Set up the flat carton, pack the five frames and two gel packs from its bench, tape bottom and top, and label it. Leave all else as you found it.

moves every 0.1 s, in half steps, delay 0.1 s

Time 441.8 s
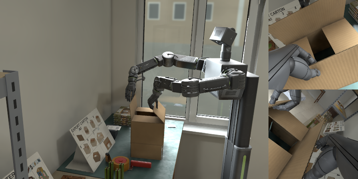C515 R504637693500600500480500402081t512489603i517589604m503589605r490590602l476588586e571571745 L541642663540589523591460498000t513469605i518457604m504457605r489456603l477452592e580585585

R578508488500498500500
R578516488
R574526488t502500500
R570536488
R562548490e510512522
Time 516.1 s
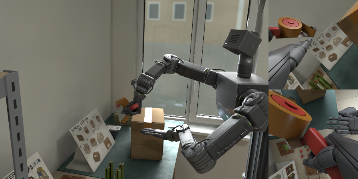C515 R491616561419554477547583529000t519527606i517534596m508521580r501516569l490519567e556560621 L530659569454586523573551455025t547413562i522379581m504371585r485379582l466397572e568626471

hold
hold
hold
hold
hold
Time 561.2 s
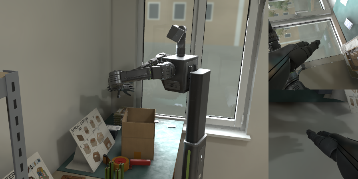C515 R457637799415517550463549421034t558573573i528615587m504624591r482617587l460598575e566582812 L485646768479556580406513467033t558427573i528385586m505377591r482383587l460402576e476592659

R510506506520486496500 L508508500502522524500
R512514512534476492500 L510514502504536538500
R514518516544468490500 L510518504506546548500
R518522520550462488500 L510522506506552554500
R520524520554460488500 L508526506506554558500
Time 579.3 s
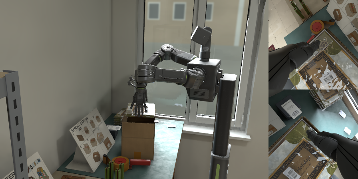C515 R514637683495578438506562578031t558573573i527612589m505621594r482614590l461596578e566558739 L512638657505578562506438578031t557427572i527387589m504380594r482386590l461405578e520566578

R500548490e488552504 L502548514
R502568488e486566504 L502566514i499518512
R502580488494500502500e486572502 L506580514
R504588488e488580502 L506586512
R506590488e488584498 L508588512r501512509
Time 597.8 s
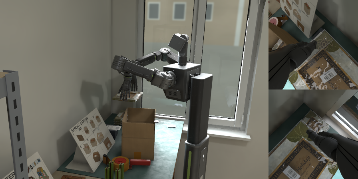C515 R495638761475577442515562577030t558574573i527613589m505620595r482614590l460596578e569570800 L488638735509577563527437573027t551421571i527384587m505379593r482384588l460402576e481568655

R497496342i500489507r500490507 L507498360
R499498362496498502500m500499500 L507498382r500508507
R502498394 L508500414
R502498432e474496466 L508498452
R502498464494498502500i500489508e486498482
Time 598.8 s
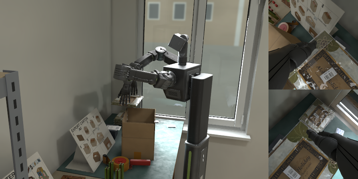C515 R495637737475577441514563577031t558574573i528613588m505621594r482614589l460596578e559567788 L489637711509577563526437573028t551421571i527384586m504378593r482383588l460402576e486575629

L506498508504500500500
Rr500488508
hold
Rr500488509
hold
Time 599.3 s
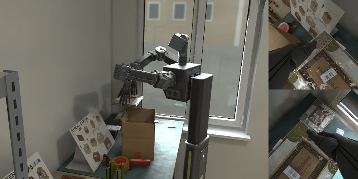C515 R495637737475577442514563577031t558574573i527613589m505620594r482614589l460596578e559567788 L489638711509577563526438574028t551421571i527384586m504378593r482383588l460402576e486575629

Rm500501500
Ri500487509
Rr500487508 L506498508
Rm500499500
hold
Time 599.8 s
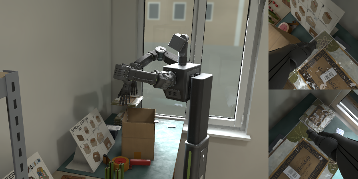C515 R495637737476577442514562577031t558574573i527613589m505621594r482614590l460596578e559567788 L488638711509577563527438573028t551421571i527384586m504378593r482383587l460402576e486575629

Ri499487508
Lr501508506
Rr500488509
hold
Rr501488509
hold
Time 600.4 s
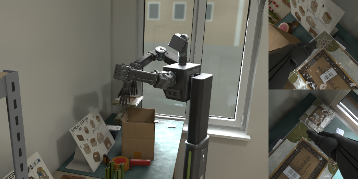C515 R495637737476577442514562577030t558574573i527612589m505620594r482614590l460596578e559567788 L488638711509577563527438574028t551421571i527384586m505378593r482383587l460402576e486575629

hold
Lr500508507
hold
Rr501488508
Ri500488509 Li500508507
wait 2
B498501501
B496502503
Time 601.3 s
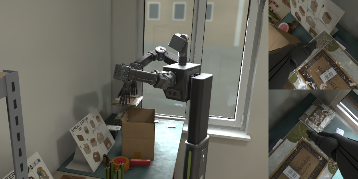C515 R495637736476577441514563577030t558574573i528613589m505620594r482614590l460596578e559567788 L488638711509578563526438574028t551421571i527384586m504378593r482383587l460402576e486575629

B494502504
B493502504
Ri499488508 B492503504
Rr500488507 B491504505
B491504506
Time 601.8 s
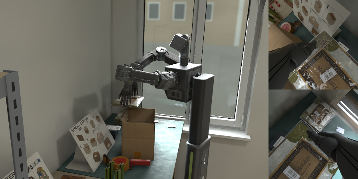C515 R496637731476577441513562577030t558574573i528612590m505620594r482613590l460596578e560567784 L491637706508577563525438574028t551421571i527383586m504378592r482383587l460402576e489575623

Li500509507 B491503506
Ri499488507 B490503506
Rr500488508 B490504506
B491504506
B492503505
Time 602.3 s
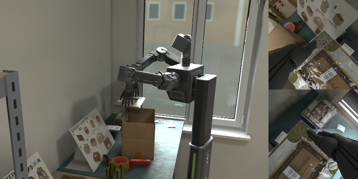C515 R498637724478577441511562577030t558574573i527612589m505620594r482613590l460596578e561567779 L493637699506577563524438574028t551421571i527384586m504378593r482383587l460402576e494575616

B492503505
Rr500489508 B493503504
B495502503
B497501502
Ri499488508r500488509 B498501502
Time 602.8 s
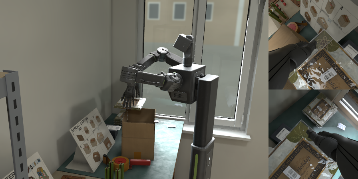C515 R500637720479577440510562577030t558574573i527612589m505620594r482614590l460596578e561567775 L495637694505577563523437575028t551421571i527384586m504378593r482383587l460402576e496575612

hold
Ri499488509 B499500500
B497501501
Ri500488509 B496502502
B495502503
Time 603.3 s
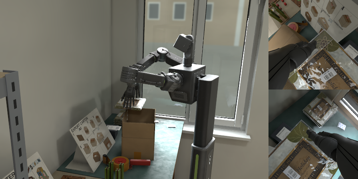C515 R500638719479577440510563577030t558574573i527613589m505620594r482614590l460596578e561567774 L495638693505578563522438575028t551421571i527384586m504378593r482383587l460402576e497575611

Rr501488508 B493502504
B492503505
B491503506
B491504506
B490504506
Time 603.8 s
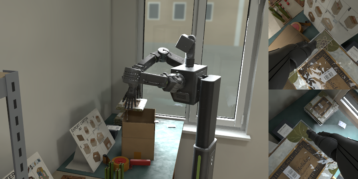C515 R502637713480577440508563578030t558574573i527613589m505620594r482614590l460596578e562567769 L498638687504577563521438575028t551421571i527384586m504378593r482383587l460402576e501575605

Lr501508506 B491504506
B491503506
B491503505
B491503505
Ri499488508r500488508 B492503505
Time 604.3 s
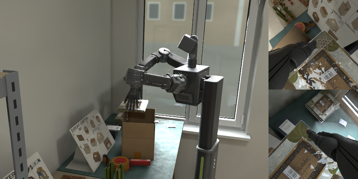C515 R505637706481577439507563578030t558574573i527613589m505620594r482614590l460596578e564567764 L501638681503577563519438576028t551421571i527384586m505378593r482383587l460402576e506575599

B493503505
B494503503
B495502502
B497501502
hold
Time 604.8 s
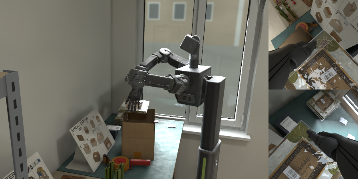C515 R506637702482577439506562578030t558574573i527612589m505620594r482613590l460596578e564567761 L503638676502577563518438576028t551421571i527384586m505378592r482383587l460402576e509575595

hold
B498501501
B496501502
Ri500488507 B495502503
Lr500508507 B494502504
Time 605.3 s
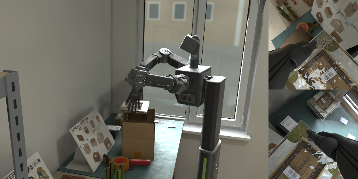C515 R507637701482577439505563578030t558574573i527612589m505620594r482613590l460596578e565567760 L503638675502578563518438576028t551421571i527384586m505378592r482383587l460402576e510575593

B493503505
B491503505
B491504505
B490504506
Ri500489508 B490504506
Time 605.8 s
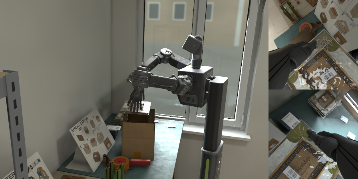C515 R509637695484577439504563578030t558574573i527612589m505620594r482613590l460596578e566567755 L506638669500577563516438576028t551421571i527384586m505378593r482383587l460402576e515575587

Rr501488507 B490504506
B491503506
B492503505
B493503504
Rr500488508 B493503504
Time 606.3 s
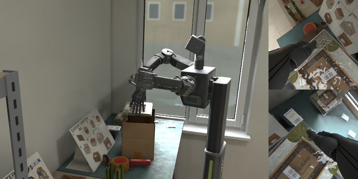C515 R512637689485577438502563578030t558574573i528613589m505620594r482613589l460596578e567567750 L510637663499577563515438577028t551421571i527384586m505378593r482383587l460402576e519575581

B494502504
Rr500489509 B496501503
Ri499488509 B498501501
Rr500488509
Ri499488509 B498501501
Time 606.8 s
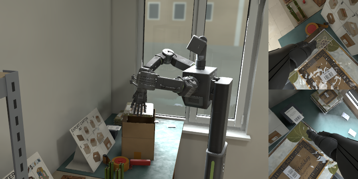C515 R513637686485577438502563578031t558574573i528613589m505620594r482614590l460596578e568567748 L511637660499577563514438577028t551421571i527384586m505378593r482383587l460402576e521575579

B495502503
Li500509508 B493502504
B494502504
hold
hold
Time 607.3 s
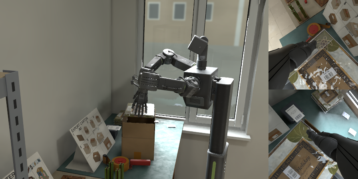C515 R515637682486577438500562578030t558574573i527613589m505620594r482614590l460596578e569567745 L513637656498577563514437577028t551421571i527384586m505378593r482383587l460402576e524575576

hold
hold
hold
Ri499487508
Rr500487508
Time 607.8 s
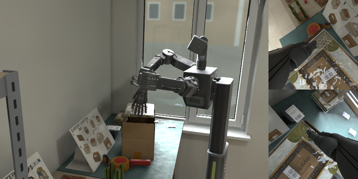C515 R514637684486577438501563578030t558574573i527613589m505620594r482614590l460596578e569567745 L512638658498577563513438577028t551421571i527384586m505378593r482383587l460402576e524575576

Lr501508506
hold
hold
hold
Ri499488507 Lr500508507
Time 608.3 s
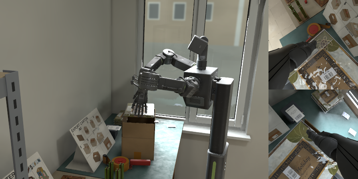C515 R514637684486577438501562578030t558574573i527612589m505620594r482613590l460596578e569567745 L512638657498578563513438577028t551421571i527384586m505378592r482383587l460402576e524575576

Rr501489508
Ri500489507
Ri500489508
hold
Rr501488508
hold
R504502490 L506502508
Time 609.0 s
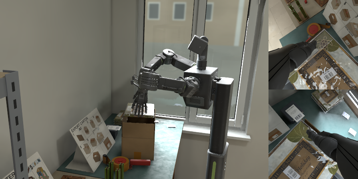C515 R514637683486577438501563578030t558574573i527613589m505620594r482614590l460596578e569567745 L513638657498577563514438577028t551421571i527384586m505378593r482383587l460402576e524575576

R506514488 L508514506504498500500
R506534486496498500500 L510532504
R506556488 L508556506
R506574488 L508574506
R504586490 L506586508
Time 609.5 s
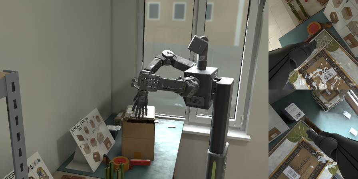C515 R515644683487578438500562578030t558574573i527612589m505620594r482614590l460596578e567571745 L513645657497578563513438577028t551421571i527384586m505378593r482383587l460402576e523578577

R506592490 L506590508
R506592490 L506590508
R506590490 L508590508
R504590490 L508588508e482548518
R504588488e486570492 L506588508e484560514
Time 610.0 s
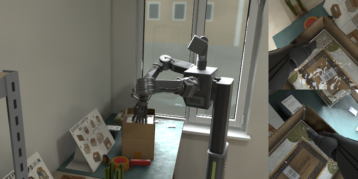C515 R515662683487577438500562578030t558574573i527612589m505620594r482613590l460596578e564580743 L513663657497578563513438577028t551421571i527384586m505378593r482383587l460402576e519585580

R504588490e486578492 L506588508
R504592490e490586496 L506590508e486562518
R504600490e496600496 L506598510e488564522
R504608490e498604492 L506606510e490570524
R504614490r500489508e504614490 L506612510e490568530
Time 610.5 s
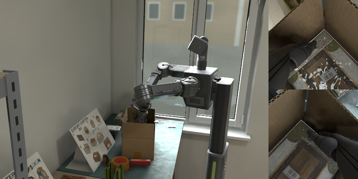C515 R515681683487577438500562578030t558574573i528612589m505620594r482613590l460596578e562596743 L513681657497578563513438577028t551421571i527384586m505378593r482383587l460402576e517597583

R504616490e508610484 L506612510e488562536
R504608488e510600480 L506604508e490556538
R504590490e512590480 L504588508
R506568492e514572486 L504568508i499509507
R506548496e514554494 L504546504
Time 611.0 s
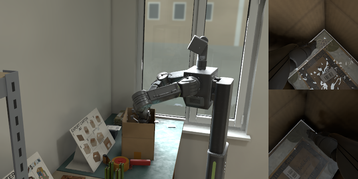C515 R515700683487577438500563578030t558574573i527612589m505620594r482613590l460596578e564614740 L513701656497578563513438577028t551421571i527384586m505378593r482384587l460402576e515607589

R506528504i499489508 L504526496
R504512510 L502510490e510514484
R504502512 L502502488r501506505e514512474
R504500510i499493505r500493504 L502498490i500505504m500505504l500502501e514514478
R504498506i500496503r500496502 Lt507505502i500499500m500497498r500499499l501503502e508506486
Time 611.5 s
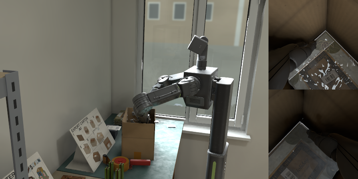C515 R516704685487577437500563577027t558574573i527606594m505620594r482607595l460596578e566617741 L513704654497577564513437577023t551421571i527389590m504383597r482388591l460402576e517610587

Ri500499501r501499500
Ri500501499r501501499 Li500498498m500495496l500501501
Ri500502498r500504498 Lm500499499r500499499
Ri500505496r500507496 Li500501500
Ri501506495r500506495
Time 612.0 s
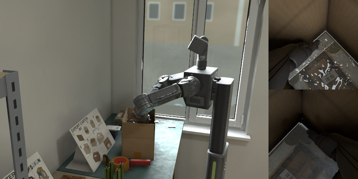C515 R516704685487576437500564577027t558574573i527607594m505620594r482609593l460596578e566617742 L513704654497576564513436576031t558426573i527387589m504379594r482386589l461405578e517610586

Ri501505496r500504497 Lr500500501
Ri500503497r500502498
R502500504 L504498502r500501501
L504498504r500500499
hold
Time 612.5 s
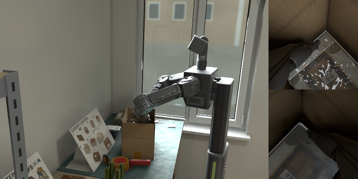C515 R515704685487576437500564577030t558574573i527612589m505620594r482613590l460596578e566618742 L513704654497576565513436576030t558426573i527388589m504379594r482386590l461405578e517610586

R504498504 Lr500500499
hold
R504498502 Lr500501501
hold
hold
R502490500i501503498m500504498r499503497l500502498 L504490500i501497498m500497497r500497497l500497498
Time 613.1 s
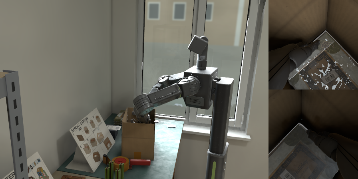C515 R516704686487576437500564577030t558574573i527612589m505620594r482613590l460596578e566617742 L513704654497576565513436576030t558426573i527388589m504379594r482387590l461405578e517610586

R502476500 L504476500
R502452498 L504452502
R502430496i500501499r500501499 L502430506
R502404492m500501499 L504404510
R502382490 L504384514
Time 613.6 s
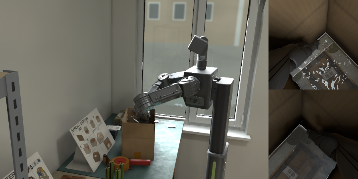C515 R515695685486576437500564577033t558574573i528615587m505624592r481616587l460598576e565612745 L513695655497576565513436576033t558426573i528384587m504376591r482383587l461402576e518606583

R502364490 L504366512
R502352494 L504352508e512436468
R502346496 L504346506
R504342498 L504342504
R504340498m500499500e508394510 L504342504e516432476
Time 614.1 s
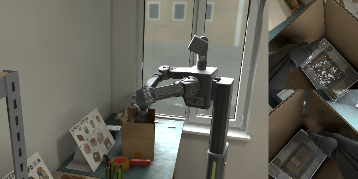C515 R515667684486576437500564577034t558574573i528616586m505625591r481616587l460598576e565596749 L514667657497576564513436576033t558426573i528384587m504376591r482383587l461402576e521595577

R504340500e512380502 L504340504e516420482
R502354508m500499500e518378500 L504348510e512408498
R502374522500498498500e524392502 L502362520e510400512
R496416554500498494500e530420514 L498394546e496392546
R490466588500498492500e530462530 L492432576500502500500e478402582
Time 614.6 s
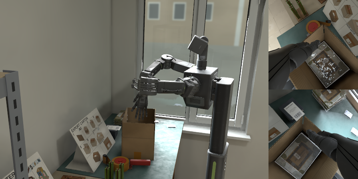C515 R515640686487577437500563577032t558574573i528616586m505621594r481616587l460598576e569574751 L513639659497576565513436576033t558426573i528384587m504376591r482383587l461402576e523578577

R484500602500498490500 L490468592e468428598
R482518594500496490500e516510528 L488490590e468454596
R488518566e508508516 L494500566
R494510534500498494500 L498502536
hold
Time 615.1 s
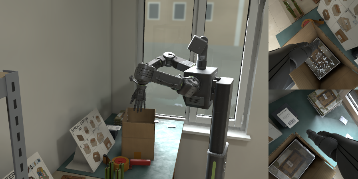C515 R512642702493577437503564577032t558574573i528616586m505621594r481616587l460598576e573573756 L511636674498577564513437576033t558426573i528384587m504376591r482383587l461402576e518568593

hold
hold
hold
hold
hold
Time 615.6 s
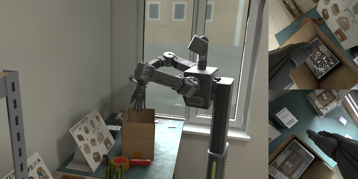C515 R512642702494577437503563577032t558574573i528616586m505621594r481616587l460598576e572574756 L511636674498576565513436576033t558426573i528384587m504376591r482383587l461402576e517568593

B501500499
B507497496
B517493490
B528489483
B537486478
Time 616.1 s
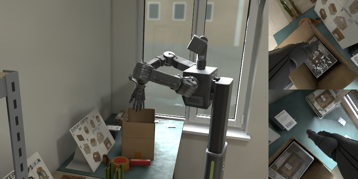C515 R509641709492578437505563577032t558574573i528616586m505621594r481616587l460598576e571574762 L508636681499576565516436575033t558426573i528384587m504376591r482383587l461402576e511568602

R496504510500500500500 B544483474
B547481472
B548481471
B546482473
B541484475
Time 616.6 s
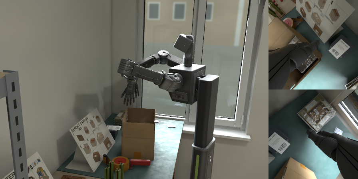C515 R497642742486577438513563576032t558574573i528616586m505621594r481616587l460598576e565573787 L493636715506576564523436574033t558426573i528384587m504376591r482383587l461402576e489568633

B534486479
R506496498 B525490484
B515494491
hold
hold
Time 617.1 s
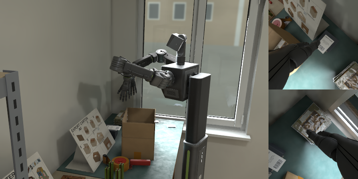C515 R494642759483577439517563576032t558574573i528616586m505621594r481616587l460598576e563573800 L488636731509577564527436573033t558426573i528384587m504376591r482383587l461402576e480567649

hold
hold
hold
hold
hold
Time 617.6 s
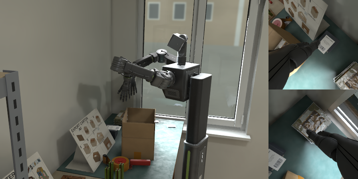C515 R494642758483578439517563576032t558574573i528616586m505621594r481616587l460598576e563573799 L488636730509576564526436572033t558426573i528384587m504376591r482383587l461402576e480568649

hold
hold
R502506516498498498500e496502498 L506508522
R496516540496498494500e498504500 L506520552
R490530564494496490500e498518504 L506540588500498502500
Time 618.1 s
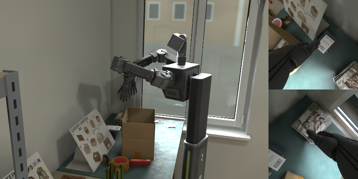C515 R494643759484577439517563575032t558574573i528616586m505621594r481616587l460598576e563573799 L489637732509576564527436572033t558426573i528384587m504376591r482383587l461402576e480567653

R488540582494496490500 L506556610
R490550590494496492500 L509570618
R492558594 L509580618502498502500
R498564598 L508588612
R504570602498500502500 L506592608
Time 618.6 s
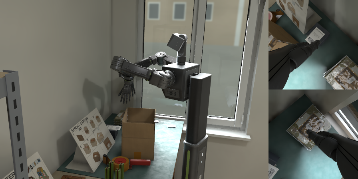C515 R491652776489576435519565573032t558574573i528616586m505621594r481616587l460598576e563581802 L489650754508577564526437573033t558426573i528384587m504376591r482383587l461402576e478573677

R510576608500502506500 L504594604502500502500
R514580614502504508500 L502594598
R519582618504506512500 L502592590
R523582618506506514500 L500586584
R527582618508506516500e520542518 L498582576502502502500e532588570
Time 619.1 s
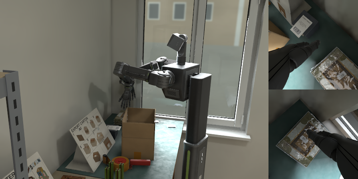C515 R493668799484575436517566573032t558574573i528616586m505621594r481616587l460598576e568592807 L488669774508576564527437573033t558426573i528384587m504376591r482383587l461402576e483587697

R530580614510508516500e532558520 L498576568
R526568600508508514500 L496564554
R522552580508506512500 L496550540
R516534550 L498530524
R510516524 L500516510
